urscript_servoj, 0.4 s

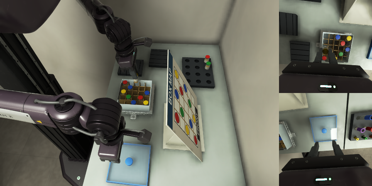R joints -34 -1 1 122 -2 -88 0, 276 -228 142, -1 0 -100, -1 -100 0, 46. L joints -20 29 -40 116 5 -75 43, 286 106 117, 20 0 -98, 0 -100 0, 19. Torso joints 945. Base. Camera 392 -420 708, -11 58 -80, 99 11 -5
servoj([-0.6000, -0.0199, 0.0255, 2.1284, -0.0294, -1.5326, 0.0048]) # right
rq_move(149) # right
servoj([-0.3439, 0.4984, -0.7019, 2.0274, 0.0802, -1.3067, 0.7553]) # left
rq_move(210) # left
set_torso([0.945])
set_base([0.000, 0.000, 0.0000])

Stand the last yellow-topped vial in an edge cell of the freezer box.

servoj([-0.5999, -0.0200, 0.0257, 2.1261, -0.0294, -1.5304, 0.0047]) # right
servoj([-0.3242, 0.4935, -0.7139, 1.9649, 0.0552, -1.2612, 0.7872]) # left
rq_move(221) # left
set_torso([0.946])
set_base([0.000, 0.000, -0.0001])
